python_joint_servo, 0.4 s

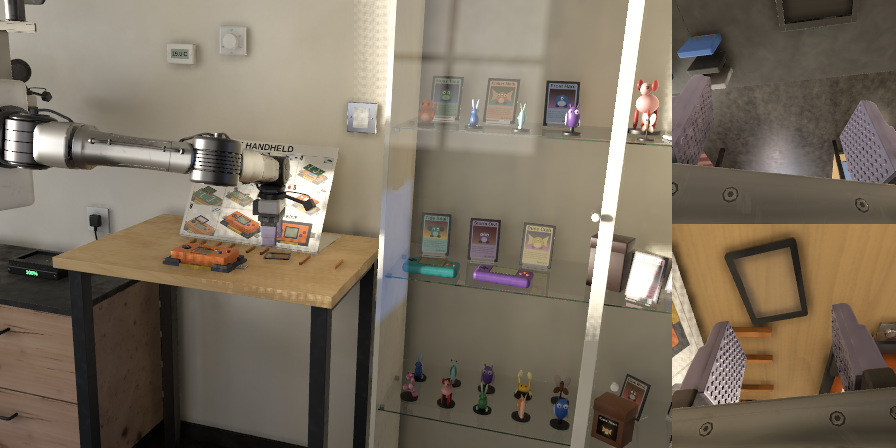R joints 83 61 -95 85 -92 78 -95, 549 -440 57, 0 1 -100, -87 -49 0, 64. L joints -19 111 23 113 110 -84 30, 413 443 262, 0 0 -100, 0 -100 0, 94. Torso joints 428. Base. Camera -739 -1544 527, 79 56 -25, 58 -81 3
right.servo_j([1.449, 1.063, -1.665, 1.490, -1.607, 1.367, -1.653])
right.gripper.move(0.064)
left.servo_j([-0.333, 1.945, 0.398, 1.972, 1.912, -1.473, 0.520])
left.gripper.move(0.094)
torso.move(0.428)
base.move(0.000, 0.000, 0.000)

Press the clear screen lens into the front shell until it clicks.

right.servo_j([1.429, 1.032, -1.663, 1.409, -1.609, 1.341, -1.720])
